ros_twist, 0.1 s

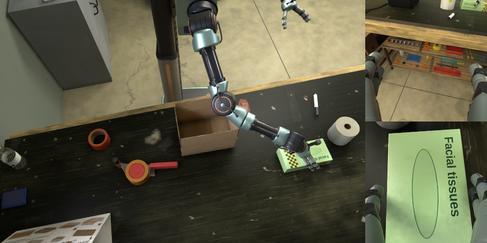R 550 -617 47, 55 11 -83, 19 -98 -1, 126, tips 0 -75 146, 12 74 147, -12 74 147. L 632 177 87, 33 -87 -37, -93 -36 1, 126, tips 0 76 145, 12 -74 147, -12 -74 147. Base. Camera 34 -1115 1318, -5 47 -88, 100 0 -5

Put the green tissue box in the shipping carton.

right_twist: {linear: {x: 0.000, y: 0.000, z: 0.000}, angular: {x: 0.00, y: 0.00, z: 0.00}}
right_gripper: {position: 0.117}
right_thumb: {thumb_x: 0.000, thumb_y: 0.030, thumb_z: 0.003}
right_index: {index_x: 0.000, index_y: -0.032, index_z: 0.003}
right_middle: {middle_x: 0.000, middle_y: -0.033, middle_z: 0.004}
left_twist: {linear: {x: 0.000, y: 0.000, z: 0.000}, angular: {x: 0.00, y: 0.00, z: 0.00}}
left_gripper: {position: 0.126}
left_thumb: {thumb_x: 0.000, thumb_y: 0.000, thumb_z: 0.000}
left_index: {index_x: 0.000, index_y: 0.000, index_z: 0.000}
left_middle: {middle_x: 0.000, middle_y: 0.000, middle_z: 0.000}
cmd_vel: {linear: {x: 0.000, y: 0.000}, angular: {z: 0.00}}
